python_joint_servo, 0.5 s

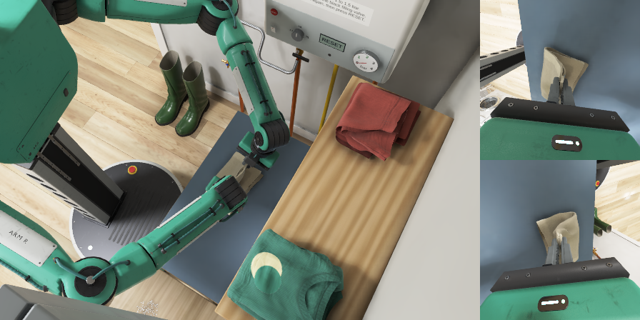R joints 75 12 -103 75 99 -66 -17, 560 50 994, -25 23 -94, -93 20 30, 6. L joints 67 31 -89 77 91 -85 -56, 586 171 994, -33 -9 -94, 93 -20 -31, 5. Torso joints 865. Base. Camera 816 -273 2142, -20 35 -91, 92 38 -6
right.servo_j([1.301, 0.204, -1.789, 1.306, 1.732, -1.147, -0.304])
right.gripper.move(0.006)
left.servo_j([1.177, 0.548, -1.551, 1.346, 1.592, -1.484, -0.978])
left.gripper.move(0.005)
torso.move(0.865)
base.move(0.000, 0.000, 0.000)

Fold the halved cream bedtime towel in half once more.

right.servo_j([1.444, 0.234, -1.844, 1.514, 1.572, -1.099, -0.089])
right.gripper.move(0.005)
left.servo_j([1.234, 0.668, -1.517, 1.592, 1.497, -1.393, -0.869])
left.gripper.move(0.000)
torso.move(0.864)
